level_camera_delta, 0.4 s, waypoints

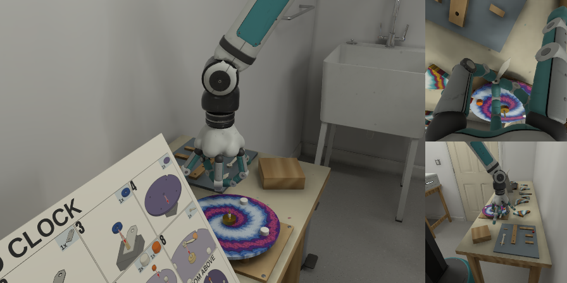R 17 474 762, 0 100 1, 56 1 -83, 11, tips 0 -14 133, 109 -36 133, 8 11 133, -8 11 133, -103 -34 137. Base. Camera 524, 0 43 90, 100 -1 0

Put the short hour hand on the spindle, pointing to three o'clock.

R514474409500497500498t500501499i500500500m499498499r501499499l496499496 B500500500
